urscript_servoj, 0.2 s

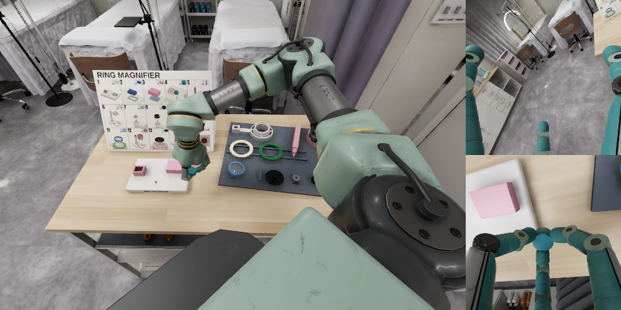R joints 91 44 -110 114 -130 83 44, 474 -209 889, 15 0 -99, -98 -10 -15, 20, tips 0 -18 145, 15 9 145, -16 8 145. L joints -39 28 82 131 -85 71 -157, 259 475 1121, 96 -27 -10, -28 -94 -19, 142, tips 0 82 147, 71 -41 147, -71 -41 147. Torso joints 391. Base. Head -40 49. Camera 83 -50 1423, 50 -42 -75, -64 -77 0
servoj([1.5924, 0.7638, -1.9152, 1.9905, -2.2612, 1.4470, 0.7742]) # right
rq_move(219) # right
set_thumb([0.000, -0.018, 0.145]) # right
set_index([0.015, 0.009, 0.145]) # right
set_middle([-0.016, 0.008, 0.145]) # right
servoj([-0.6861, 0.4868, 1.4248, 2.2906, -1.4826, 1.2438, -2.7438]) # left
rq_move(0) # left
set_thumb([0.000, 0.082, 0.147]) # left
set_index([0.071, -0.041, 0.147]) # left
set_middle([-0.071, -0.041, 0.147]) # left
set_torso([0.391])
set_base([0.000, 0.000, 0.0000])
set_head([-0.6974, 0.8512])

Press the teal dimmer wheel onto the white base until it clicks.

servoj([1.5655, 0.5282, -1.8639, 1.6538, -2.0745, 1.4859, 0.6301]) # right
rq_move(245) # right
set_thumb([0.000, -0.006, 0.140]) # right
set_index([0.001, -0.001, 0.136]) # right
set_middle([0.000, 0.000, 0.137]) # right
servoj([-0.6862, 0.4858, 1.4257, 2.2897, -1.4807, 1.2450, -2.7465]) # left
set_base([0.000, 0.000, 0.0002])
